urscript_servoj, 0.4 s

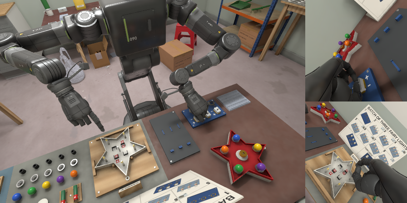R joints 70 88 -69 126 75 -54 22, 399 -331 951, 0 0 -100, 94 34 0, 0, tips 33 78 94, 29 110 121, 5 40 64, -10 38 59, -22 37 54. L joints 64 30 -90 109 15 -95 82, 474 118 804, 12 27 -96, -99 -8 -14, 0, tips 18 -37 105, 19 -54 108, 7 -45 62, -10 -43 56, -22 -42 51. Torso joints 280. Base. Camera 817 -205 1420, -65 20 -74, 37 93 -8
servoj([1.2179, 1.5374, -1.2020, 2.2012, 1.3088, -0.9373, 0.3893]) # right
rq_move(255) # right
set_thumb([0.033, 0.078, 0.094]) # right
set_index([0.029, 0.110, 0.121]) # right
set_middle([0.005, 0.040, 0.064]) # right
set_ring([-0.010, 0.038, 0.059]) # right
set_little([-0.022, 0.037, 0.054]) # right
servoj([1.1193, 0.5174, -1.5778, 1.9111, 0.2669, -1.6605, 1.4300]) # left
rq_move(255) # left
set_thumb([0.018, -0.037, 0.105]) # left
set_index([0.019, -0.054, 0.108]) # left
set_middle([0.007, -0.045, 0.062]) # left
set_ring([-0.010, -0.043, 0.056]) # left
set_little([-0.022, -0.042, 0.051]) # left
set_torso([0.280])
set_base([0.000, 0.000, 0.0000])

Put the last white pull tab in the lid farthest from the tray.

set_middle([0.005, 0.039, 0.065]) # right
servoj([1.1296, 0.5212, -1.5660, 1.9274, 0.2796, -1.6765, 1.4206]) # left
set_thumb([0.018, -0.036, 0.105]) # left
set_index([0.019, -0.057, 0.108]) # left
set_middle([0.007, -0.044, 0.064]) # left
set_ring([-0.010, -0.042, 0.057]) # left
set_little([-0.021, -0.041, 0.052]) # left
